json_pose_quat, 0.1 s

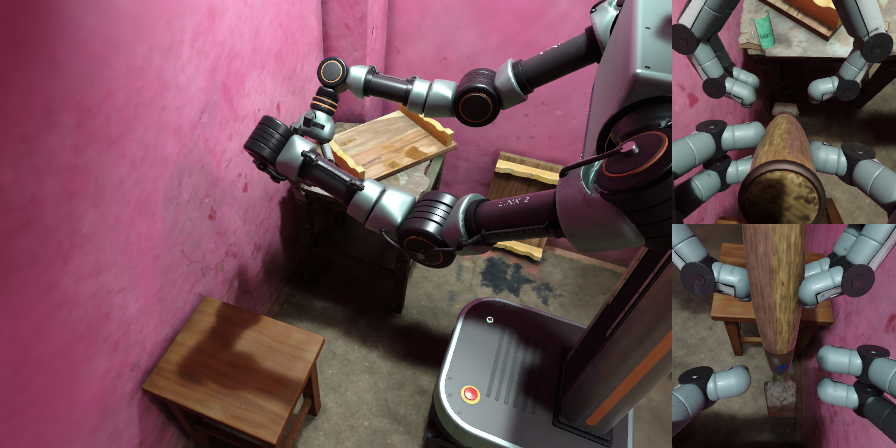R 659 -15 705, 10 70 -71, 98 5 18, 40, tips 0 -29 129, 12 28 131, -12 28 131. L 651 24 729, 17 -53 -83, -98 -4 -17, 23, tips 0 21 129, 12 -19 131, -12 -18 131. Camera 227 703 1421, 29 -62 -73, -91 -41 -2
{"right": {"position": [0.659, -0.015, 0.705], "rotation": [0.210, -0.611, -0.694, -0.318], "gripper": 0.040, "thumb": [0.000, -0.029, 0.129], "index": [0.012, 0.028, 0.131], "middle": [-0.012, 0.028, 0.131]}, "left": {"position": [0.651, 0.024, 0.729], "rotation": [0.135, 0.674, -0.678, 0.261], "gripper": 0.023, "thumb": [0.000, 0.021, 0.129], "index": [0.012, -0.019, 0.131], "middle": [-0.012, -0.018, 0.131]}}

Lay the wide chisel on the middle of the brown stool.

{"right": {"position": [0.657, -0.025, 0.716], "rotation": [0.211, -0.611, -0.694, -0.318], "thumb": [0.000, -0.030, 0.130]}, "left": {"position": [0.651, 0.024, 0.730], "gripper": 0.008, "thumb": [0.000, 0.006, 0.121], "index": [0.012, -0.006, 0.124], "middle": [-0.012, -0.003, 0.122]}}
